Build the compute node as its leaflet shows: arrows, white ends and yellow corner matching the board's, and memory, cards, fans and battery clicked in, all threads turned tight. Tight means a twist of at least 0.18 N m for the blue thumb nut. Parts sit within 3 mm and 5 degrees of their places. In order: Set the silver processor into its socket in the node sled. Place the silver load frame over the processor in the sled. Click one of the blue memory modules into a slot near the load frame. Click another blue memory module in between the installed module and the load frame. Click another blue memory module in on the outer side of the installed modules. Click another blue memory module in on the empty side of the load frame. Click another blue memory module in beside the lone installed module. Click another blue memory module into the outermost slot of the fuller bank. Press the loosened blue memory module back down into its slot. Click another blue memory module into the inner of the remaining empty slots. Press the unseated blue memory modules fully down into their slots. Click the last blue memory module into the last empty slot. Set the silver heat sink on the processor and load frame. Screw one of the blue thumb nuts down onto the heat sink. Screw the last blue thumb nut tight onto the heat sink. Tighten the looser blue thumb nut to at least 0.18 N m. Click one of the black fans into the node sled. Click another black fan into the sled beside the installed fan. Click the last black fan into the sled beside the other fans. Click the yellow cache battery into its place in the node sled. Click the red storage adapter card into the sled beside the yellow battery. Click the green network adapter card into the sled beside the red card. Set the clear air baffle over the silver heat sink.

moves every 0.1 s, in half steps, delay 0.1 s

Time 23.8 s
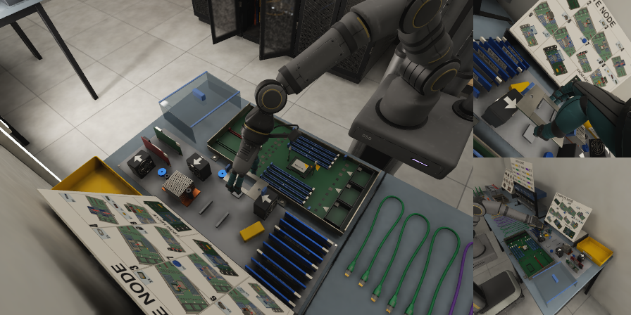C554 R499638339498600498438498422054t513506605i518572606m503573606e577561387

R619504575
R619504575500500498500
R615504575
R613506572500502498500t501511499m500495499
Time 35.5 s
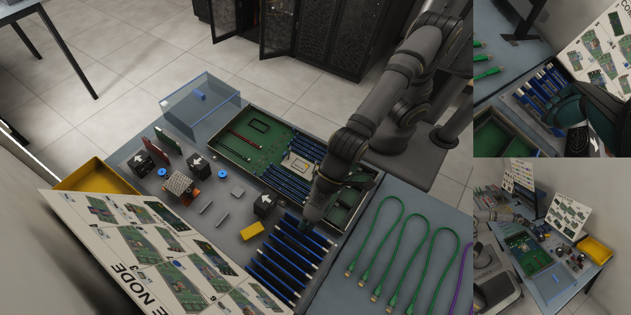C554 R534654314498600498437497423010t513528605i518550605m503551605e600582391

R500516498
R500514500
hold
hold
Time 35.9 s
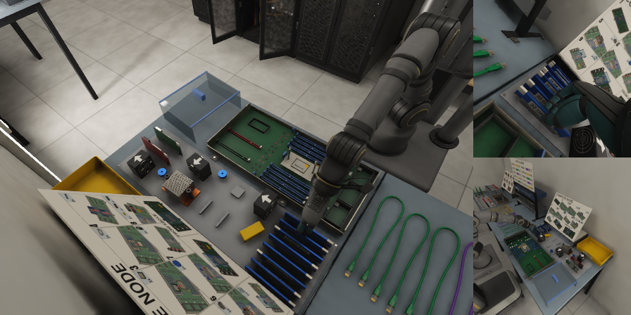C554 R534657314498600498437497423010t513528605i518550605m503551605e599582391

R498504500
hold
hold
Rt500506500i500495500m500496500
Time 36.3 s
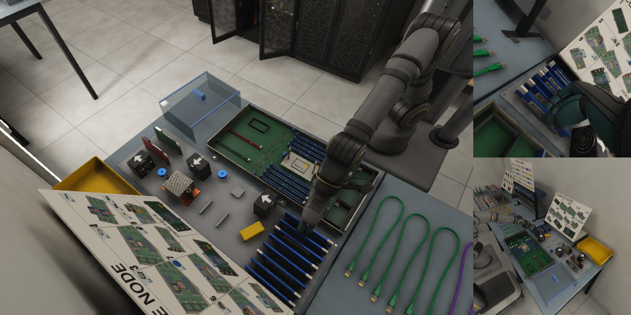C554 R534657314497600497437496423010t513528605i518550605m503550605e599582391

hold
Rt500506500i500494500m500496501
Ri500494499m500498500
Rt500506498i500497499m500500499
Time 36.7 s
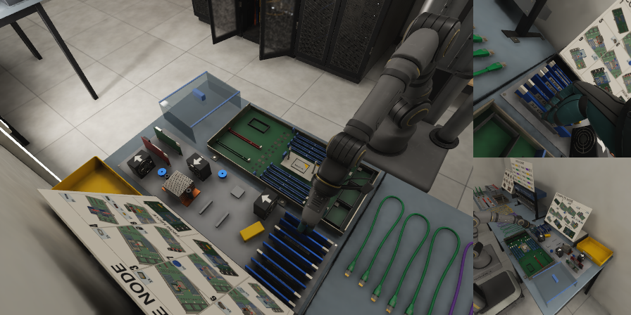C554 R534657314497600497437496423002t513532605i518547606m503547605e599582391

Rt501509497i499496498m500499499
Rt501509496
hold
Ri500495498
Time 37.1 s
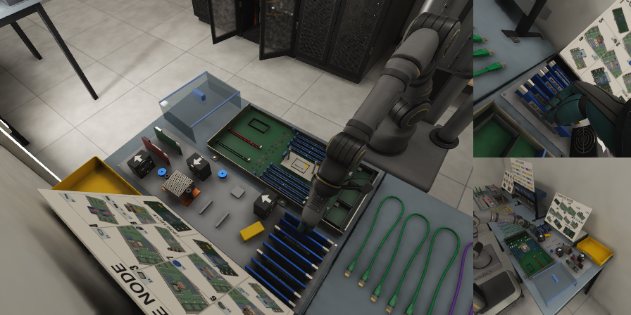C554 R534657314497600497437496423001t513533605i517546606m503546605e599582391

hold
R498496500
R500484500
R500460502
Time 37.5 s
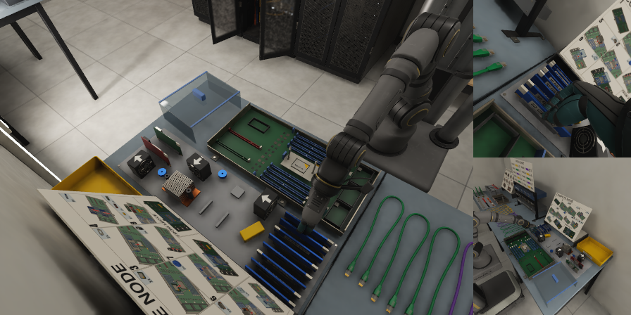C554 R534657314497600498437496423001t513533604i518546606m503547605e599582391

R500432504
R505418528t500507498m500498499
R513422565502502502500
R520438604504502504500
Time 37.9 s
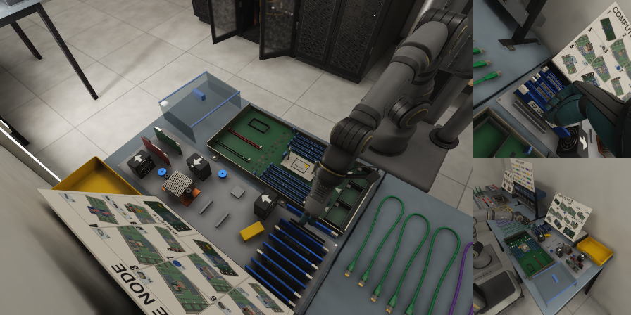C554 R534645317497600498436497423001t513533604i518546605m503547605e603581392

R527452628505502506500
R528460636507500505500
R528464638507500505500
R528466640507500505500
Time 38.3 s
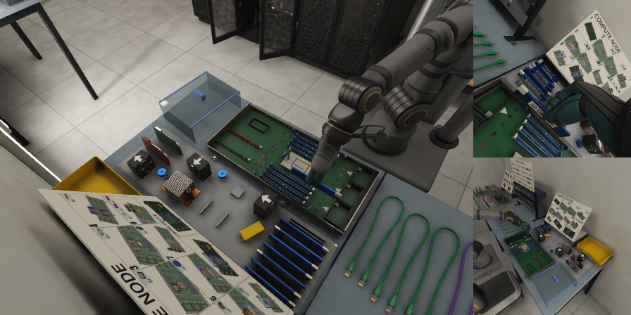C554 R539637339494600501436496423001t512533604i518546605m503547605e621578399

R528466640507500505500
R527480634507500505500e578522517
R524506624506502503500
R519540598506502501500
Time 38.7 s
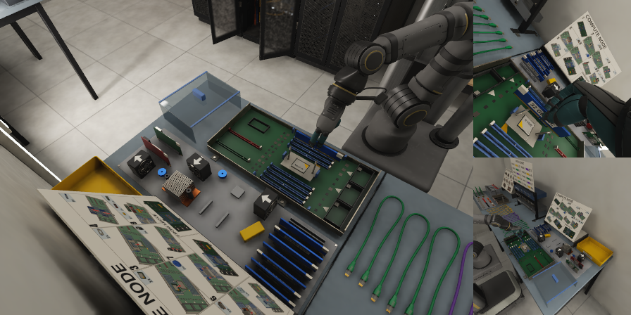C554 R544632363490599504436496423001t512533604i518546605m503547605e637581404

R511572565
R506586534504500500500
R501580512
R500556504
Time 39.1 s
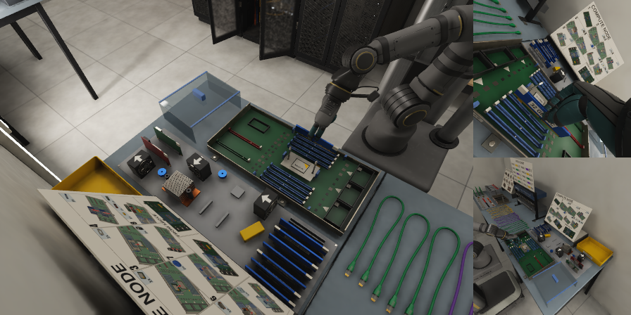C554 R547642374489599506436497423001t512533604i518546605m503547605e642583406

R498530500
hold
hold
hold
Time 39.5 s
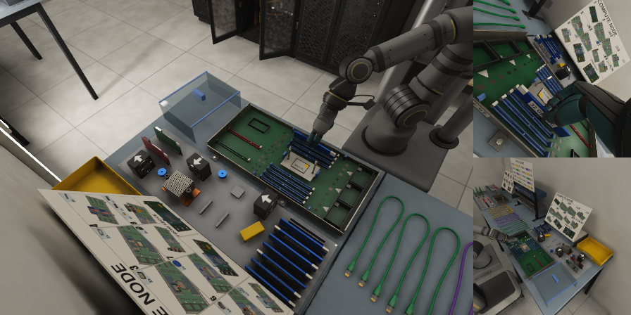C554 R547649374489599506436498423001t512533604i518546605m503547605e641583406

Rt502507498m500497498
hold
hold
hold
hold
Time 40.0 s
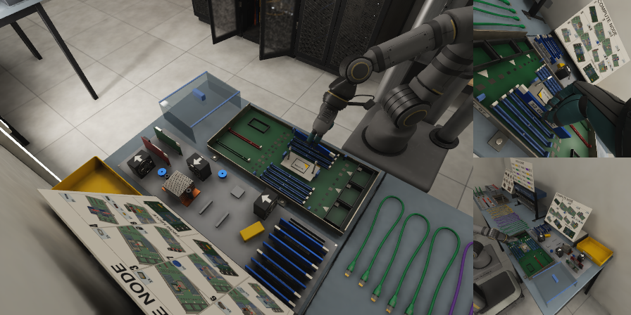C554 R547649374489599506436498423001t513533605i518546605m503546604e641583406

R498506498498498502500
R496512498496496504500
R496516498
R496516498
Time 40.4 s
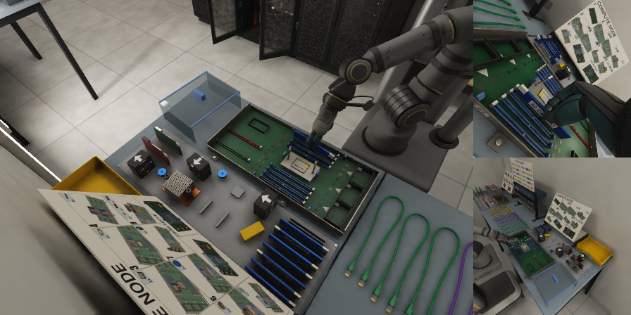C554 R547650374488599505437496423001t513533605i518546605m503546604e640583407

R498512498498494500500
R498508498500492500500
R498504498500500500500
R498504498500512500500
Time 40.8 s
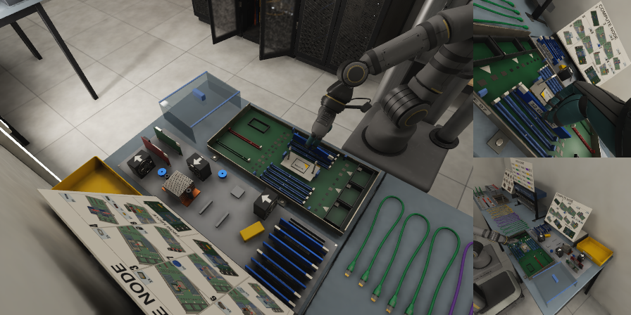C554 R546652374487599504439495421001t513533605i518546605m503546604e639582408

R498504500500510500500
R500504500500500500500
R500504498
R500504498t500507498m501498499
